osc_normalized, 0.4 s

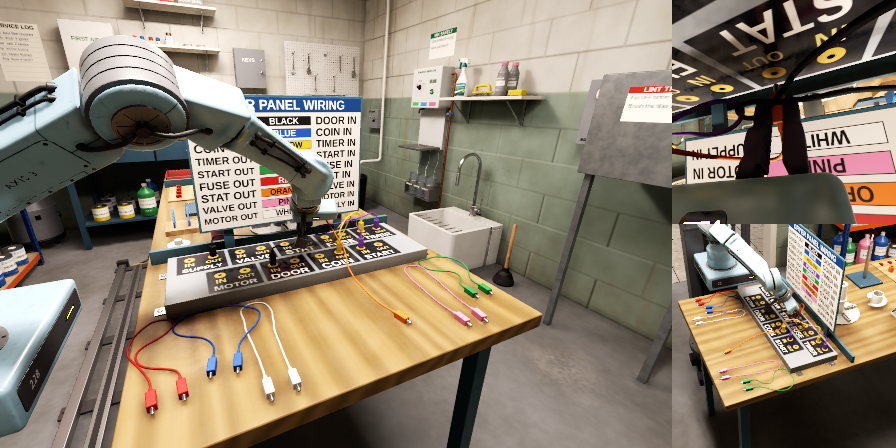R 678 132 71, 9 59 -81, -99 17 1, 11. Base. Camera 445 -574 358, 40 85 -35, 91 -42 1

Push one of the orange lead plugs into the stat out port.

[-0.001, 0.001, -0.070, 0.008, -0.005, 0.000, 1.00, 0.000, 0.000, 0.000]
